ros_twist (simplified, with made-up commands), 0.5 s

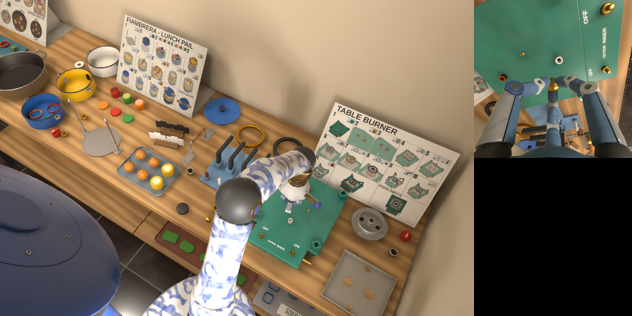R 529 -11 976, -1 0 -100, -65 76 1, 11, tips 0 -13 145, 12 7 145, -12 7 146. Base. Camera -85 -157 2079, 50 29 -81, 50 -86 1

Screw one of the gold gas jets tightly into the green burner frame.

twist: {linear: {x: 0.091, y: -0.095, z: -0.068}, angular: {x: -0.01, y: 0.01, z: 0.36}}
gripper: {position: 0.000}
thumb: {thumb_x: 0.000, thumb_y: 0.000, thumb_z: 0.000}
index: {index_x: 0.000, index_y: 0.000, index_z: 0.000}
middle: {middle_x: 0.000, middle_y: 0.000, middle_z: 0.000}
cmd_vel: {linear: {x: 0.000, y: 0.000}, angular: {z: 0.000}}
